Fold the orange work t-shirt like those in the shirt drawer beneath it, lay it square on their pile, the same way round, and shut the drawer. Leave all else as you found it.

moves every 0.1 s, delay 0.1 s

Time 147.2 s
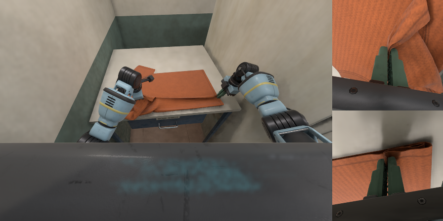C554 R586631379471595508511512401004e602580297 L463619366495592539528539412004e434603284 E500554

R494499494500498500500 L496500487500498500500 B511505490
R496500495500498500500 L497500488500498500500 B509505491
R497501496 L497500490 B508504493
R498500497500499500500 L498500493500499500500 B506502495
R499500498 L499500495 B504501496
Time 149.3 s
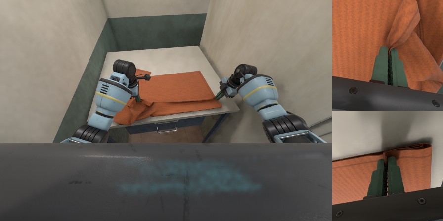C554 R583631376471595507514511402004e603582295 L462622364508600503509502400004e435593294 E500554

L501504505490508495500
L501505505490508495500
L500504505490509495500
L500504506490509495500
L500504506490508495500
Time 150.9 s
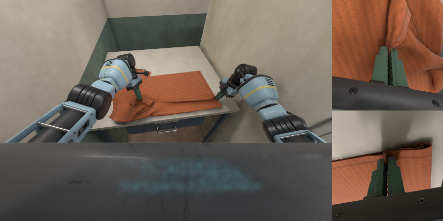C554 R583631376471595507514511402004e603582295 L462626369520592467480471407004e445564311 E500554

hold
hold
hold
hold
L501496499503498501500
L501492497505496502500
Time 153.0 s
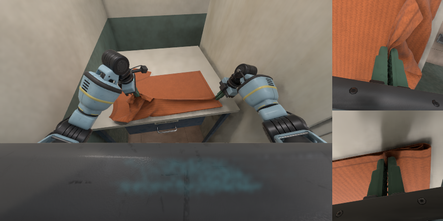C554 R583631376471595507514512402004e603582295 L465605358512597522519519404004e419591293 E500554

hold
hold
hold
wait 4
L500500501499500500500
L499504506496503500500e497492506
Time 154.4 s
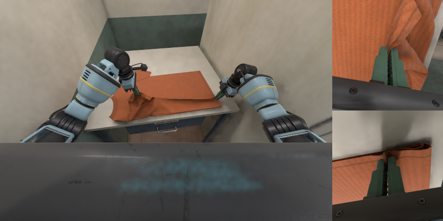C554 R583631376471595507514511402004e603582295 L463609364514599507508506400004e418581300 E500554

L499511509493507499500
L499511509493507499500
L498511509493507499500
L498510508493507499500
L499506505496504499500
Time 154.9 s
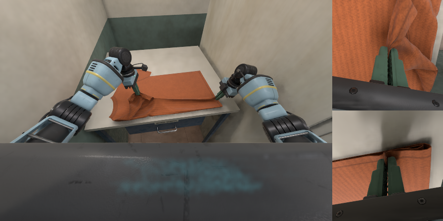C554 R583631376471595507514511402004e603582295 L462615369517598490494491401004e425575305 E500554

L500502502
hold
hold
hold
hold
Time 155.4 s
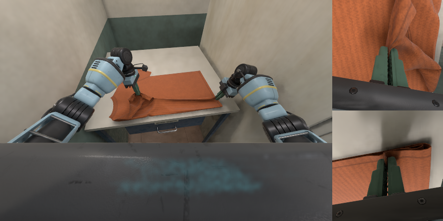C554 R583631376471595507514511402004e603582295 L462616370517598488492489401004e426574306 E500554

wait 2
R500501501497500499500 L500508502499502500500
R499501501494499498500 L499516504499503500500
R498501502493499497500 L499519506499503499500
R499501502493499496500 L499519505500503499500
R500501501492499497500 L500520503
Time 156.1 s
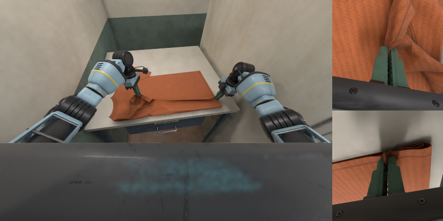C554 R583631376474597499515503401004e598577300 L461623372518597486488488401004e429574306 E500554

R500502501490499498500 L500522502
R500501501492499499500 L500517502
L500509501
R500500500499500499500 L500502500
hold
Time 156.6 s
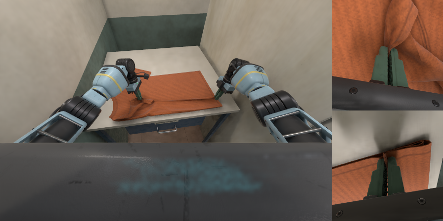C554 R583632377477596487517491402004e589568308 L461631373517597486487488402004e432575306 E500554

R500500500
hold
hold
hold
hold
R499500505503500501518 L499500505503500501519
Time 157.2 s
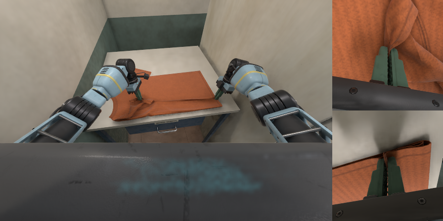C554 R583632377477596487517490402004e589568308 L461631373517597486487488402004e432575306 E500554

R498501510506501501519 L498501510507500501500
R498501512507501501500 L498501513510498502500
R498501512507501501500 L499501515511497502500
R499500512508501501500 L499500517511496503500
R499501512508501501500 L498500517511496503503
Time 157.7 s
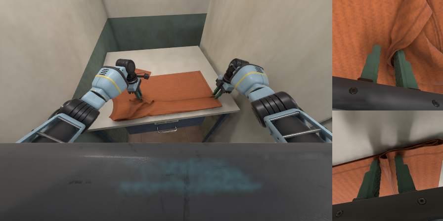C554 R582632382475597498515501401023e591570307 L460631379514599501490503400023e429577305 E500554

R498501513508501501500 L499500517511496503500
R497500513508501502503 L498500516511496503500
R498500513509501502500 L498500516511496503500
R499498512509501501507 L498498516511496503508
R498487509508501499500 L500487514509496503500
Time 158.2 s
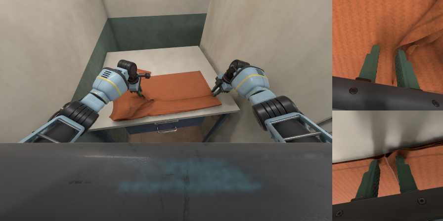C554 R581632389473595513513517402032e593573304 L459631388507597522497523403032e428578304 E500554

R498476507507501498507 L500476511507496503507
R498470506507501498500 L501470509506496503500
R498473504506501498500 L501473507505496503500
R499483503e503502497 L501484505503498502500
R500494502501500500500
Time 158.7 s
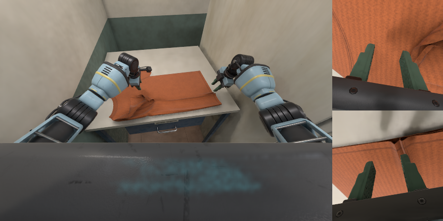C554 R580619392476594526512529405040e598575301 L459619393500594534503534406041e428575306 E500554

hold
hold
R500503490496500498494 L495504493495498499497
R500507480492500497488 L490509485489496499500
R500510477491499496500 L487511482486496499500
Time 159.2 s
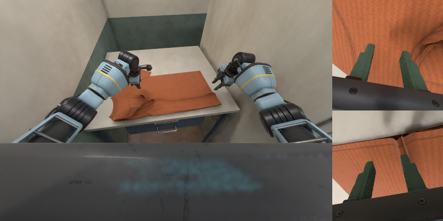C554 R580620390478595522513525404029e599576300 L458620391499596529505529405038e427575305 E500554

R500509477491499496494 L488510483487496499500
R501509477490500496500 L488510483487496499500
R501509477490500496494 L488511483486496499497
R500509477490499496500 L488510484486496500500
R500508478491499496500 L489509484487496500500
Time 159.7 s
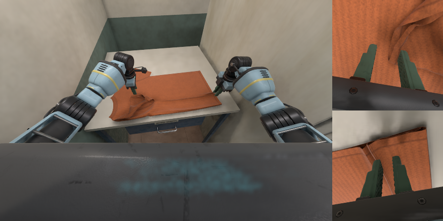C554 R580625377485599505515507401016e601578298 L451625382500600504513504401035e429573307 E500554

R500504487 L493505490
R500501495 L497501497498499500500
R500500499499500500500
L500500500
hold
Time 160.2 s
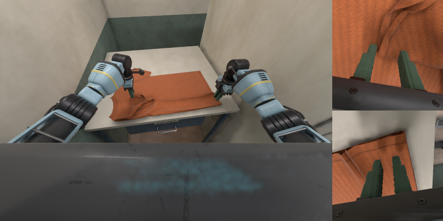C554 R580626372488599498516500401016e601579297 L449627379501600495516495401035e429573307 E500554

R500502500 L499502500
R498511500 L499511503
R496519500 L499519505
R497515500 L500514504
hold
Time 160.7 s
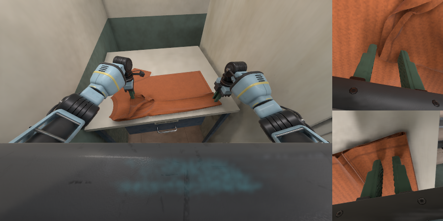C554 R579632372488599498516500401016e600580297 L449633380500600495516495401035e432572308 E500554

L500500501
hold
hold
R500502500 L500502500
R500504500 L500503500
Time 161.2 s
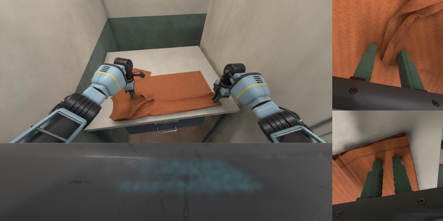C554 R579632372488599498516500401016e600581297 L449633380500600495516495401035e432572308 E500554

hold
hold
L500500500
hold
L500501499500500500494
R500501500 L500500498
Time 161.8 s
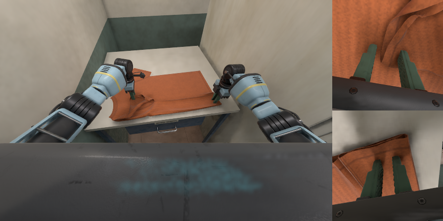C554 R579633372488599498516500401016e600581297 L449634380500600495516495401035e432572308 E500554

R500503500 L500499497500500500493
R500503500 L501499497
R500502499 L501500497500500500493
R500502498e499504497 L500500497
R501501496e500505496 L500500496499500500494
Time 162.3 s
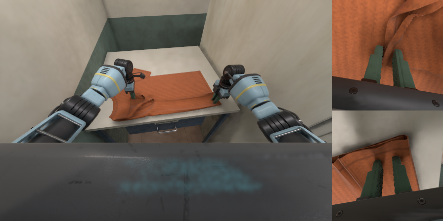C554 R579634372488599498516500401016e599581297 L449634379500600496516496401016e430574306 E500554

R501501495 L501500496
R501502495 L501500497500500500497
R501501495 L501500497
R501501495 L500500497500500500495
R501501495 L500500498
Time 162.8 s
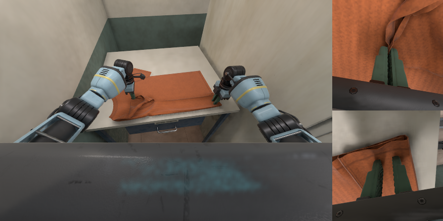C554 R580634370488599498516500401016e601583295 L449634377500600495516495401003e429576305 E500554

R501501495
hold
R500501499
hold
hold
R500486501 L500490505503500500500
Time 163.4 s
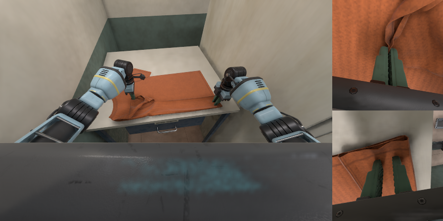C554 R580634368488599498516500401016e602584294 L449634376500600495516495401003e429576305 E500554

R500474502 L500482510505500500500
R500478502 L500485508504500500500
L501495503
R500500500
hold
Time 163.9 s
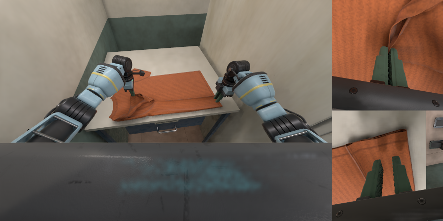C554 R580627369488599498516500401016e603581295 L449628379500600500516500401003e428575306 E500554

hold
hold
hold
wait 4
L499496504504500501500
L499492509508500501500
